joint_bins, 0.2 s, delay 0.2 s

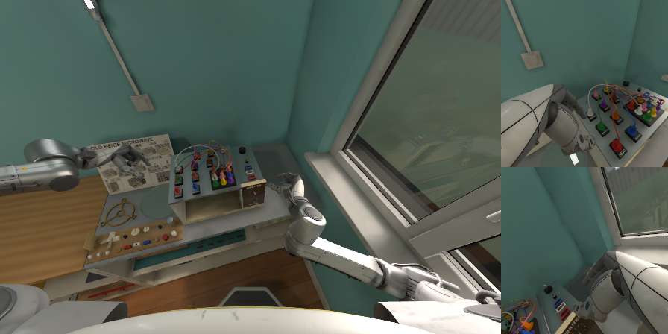R joints 12 36 -60 129 -34 -75 142, 519 -97 1115, 62 61 -50, 70 -71 1, 21, tips 14 24 134, 16 77 136, 7 47 80, -11 44 71. L joints 44 100 -74 123 70 -12 58, 543 404 1157, 0 -49 -87, -100 0 0, 21, tips 14 -25 134, 16 -77 136, 7 -47 80, -11 -43 71. Torso joints 940. Base. Head 0 49. Camera 132 1 1636, 66 0 -75, 0 -100 0

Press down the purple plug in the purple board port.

128 128 128 128 128 128 128 52 128 128 128 128 128 128 128 128 128 128 128 128 128 128 128 128 127 128 129 53 128 128 128 128 128 128 128 128 128 128 128 128 128 128 128 128 128 128
